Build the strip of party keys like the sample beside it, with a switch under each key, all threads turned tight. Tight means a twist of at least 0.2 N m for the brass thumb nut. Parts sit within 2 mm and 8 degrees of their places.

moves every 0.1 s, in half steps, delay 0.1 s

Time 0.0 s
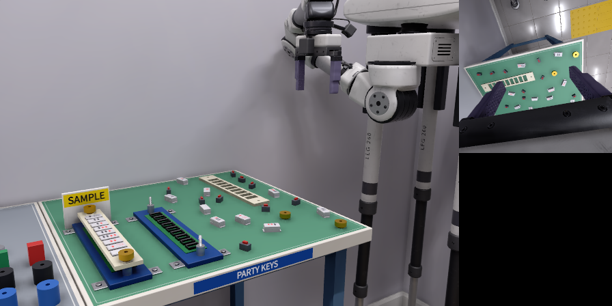C513 R551523511499600500551501414110e554492598

hold
Re487512495
Re469530491
Re456542484
Re466532487
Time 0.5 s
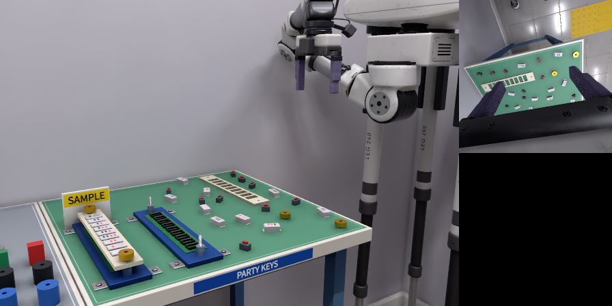C513 R551523511499600500551501414110e551495597

hold
hold
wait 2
B500501499
B500504493
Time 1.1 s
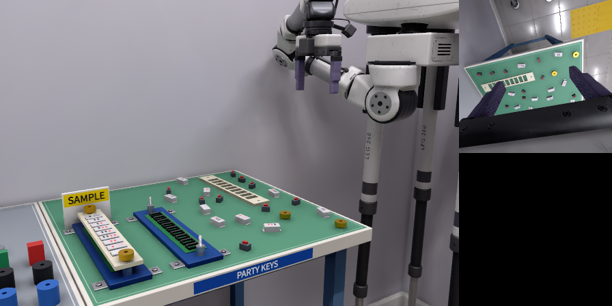C513 R551523511499600500551501414110e547499595

R500500500 B499509485
B498514475
B498519466
R500500500 B498524457
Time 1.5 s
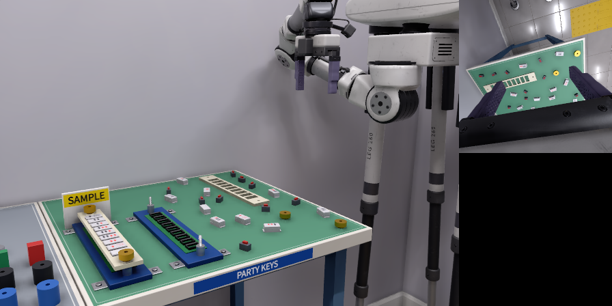C513 R551523512499600500547501412110e550499597

B498529449
B497533442
B497536437
B497539432
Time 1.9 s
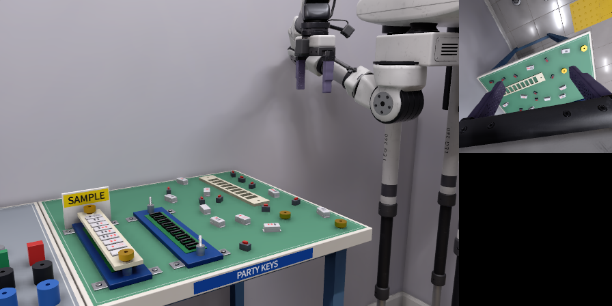C513 R550523519499600500534501406110e562499603

B498542427
B498544423
B498545422
B497545421
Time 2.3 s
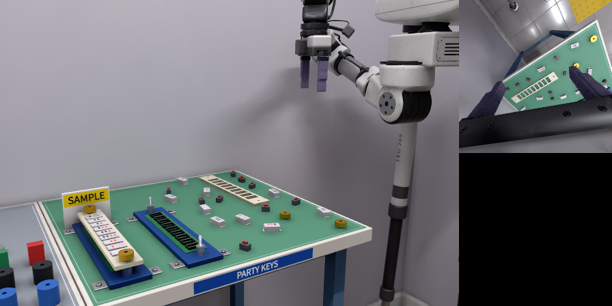C513 R552523528499600500514500401110e581499607

B497544421
B498543423
B498542426
B498540430
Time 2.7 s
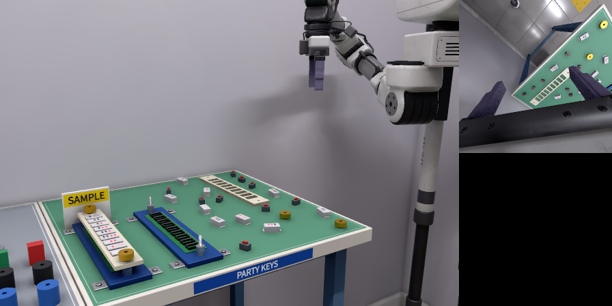C513 R556523537499600501491500400110e602499608

B497538434
B497534440
B497530447
B498526454
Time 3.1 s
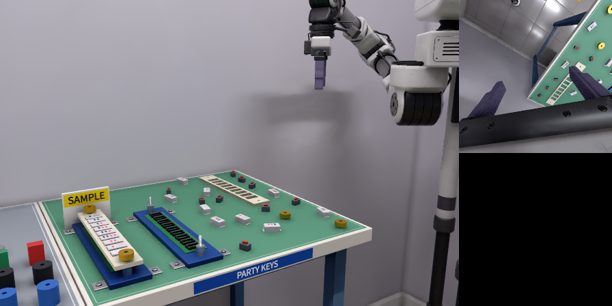C513 R560523544500600501472501404110e619499605

B498521462
B499516471
B499511481
B499506490
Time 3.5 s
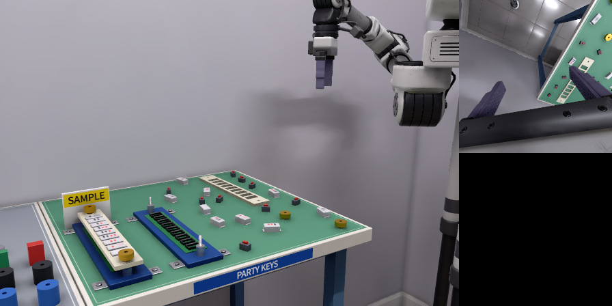C513 R563523548500600501461501408110e629499601

hold
hold
hold
hold
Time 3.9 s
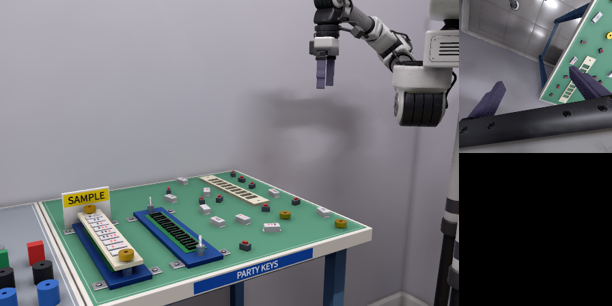C513 R564523548500600501459501409110e631499601

R499502497500502500460
R489510487500508500460
R478522473500514500460
R465534455500524500500
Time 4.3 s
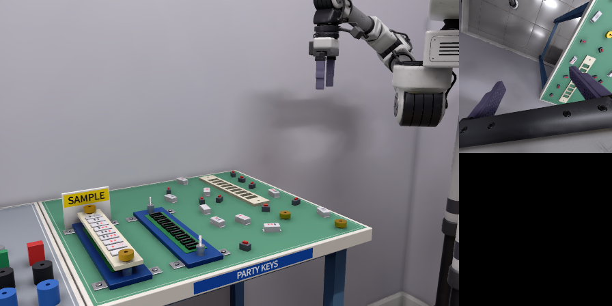C513 R563524547500600501457500410110e630498601

R455544443500532500500
R448552435500536500460e421474491
R443556431500538500460e388508503
R440558429498540499462e368532504
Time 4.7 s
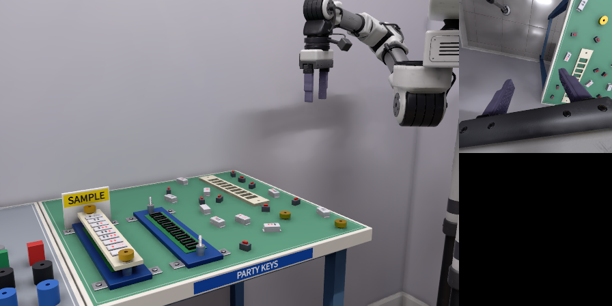C513 R554532537500600501439501420070e619491598

R441558427498542499500e368536495
R441558427499542502500e374532483
R441558427499540502500e385522470
R441558427500540500500e390524464
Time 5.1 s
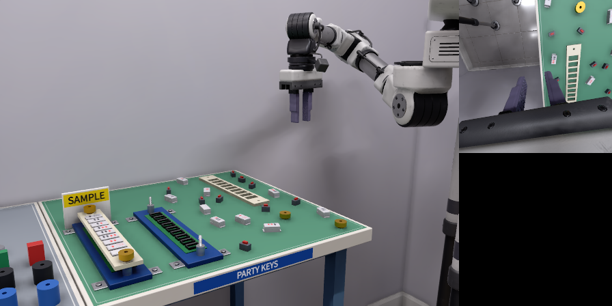C513 R542545522501600501419501441032e592497597

R443558428500542500500e394528457
R443560428500542500500e406518452
R444564429499540502500
R450574436499540502500
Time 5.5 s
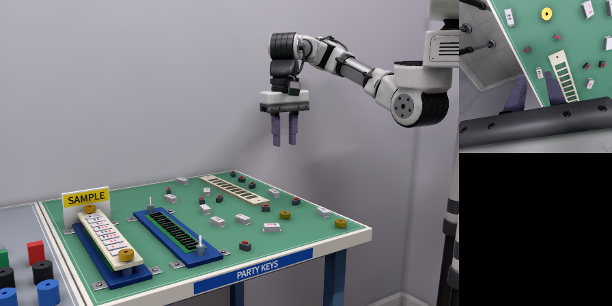C513 R530557507501600501405501468032e570501588

R457580444500540500500
R467582459500538500500
R478576473499532502500
R488564485499526502500
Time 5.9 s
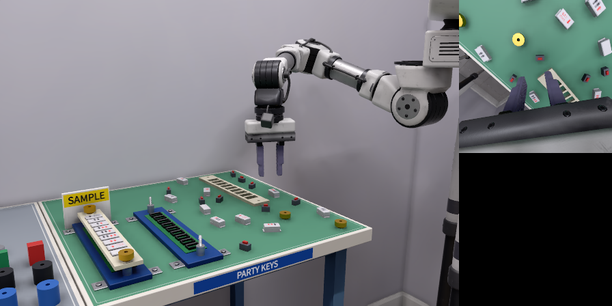C513 R521573495501600501400501495032e556503578

R495548493499520502500
R497532496500512500500
R498520499500506500500
R500510500500504500500
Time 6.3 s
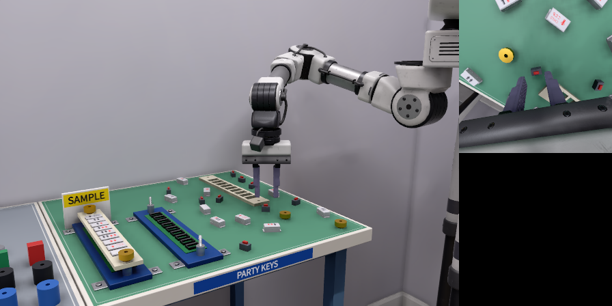C513 R519584493500600500400500510032e553507576

hold
hold
hold
R498506499
